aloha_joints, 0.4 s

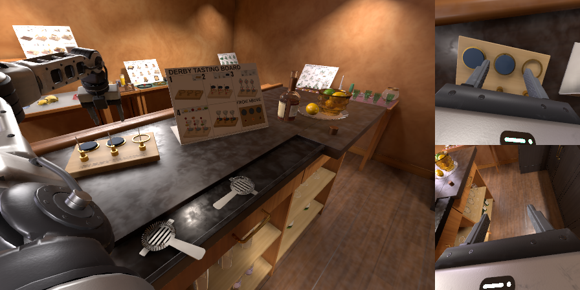R joints 112 64 -90 119 63 -64 -125, 530 -232 247, 84 11 -53, 14 -99 0, 76. L joints 36 105 -41 55 -87 76 26, 244 793 122, 12 32 -94, 93 -36 0, 69. Torso joints 483. Base. Head 48 30. Camera 101 67 382, 58 64 -50, 74 -67 0
[0.633, 1.824, -0.716, 0.957, -1.518, 1.320, 0.456, 0.63, 1.954, 1.120, -1.578, 2.085, 1.093, -1.125, -2.176, 0.69, 0.483, 0.000, 0.000, 0.000, 0.837, 0.523]

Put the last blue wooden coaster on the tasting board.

[0.688, 1.971, -0.680, 1.249, -1.465, 1.446, 0.560, 0.63, 1.954, 1.119, -1.578, 2.084, 1.093, -1.125, -2.176, 0.69, 0.483, 0.000, 0.000, 0.000, 0.834, 0.523]
